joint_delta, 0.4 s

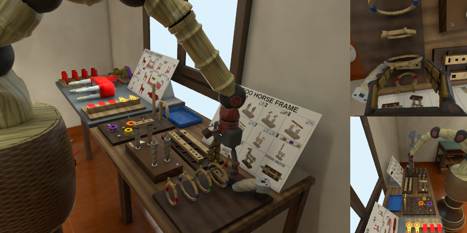R joints 25 45 30 67 1 38 -21, 644 -280 775, 0 1 -100, 7 100 1, 94. Torso joints 251. Base. Camera 109 -818 1320, 48 77 -42, 86 -52 2

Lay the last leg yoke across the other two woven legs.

R498514505494500486501500 B500500500
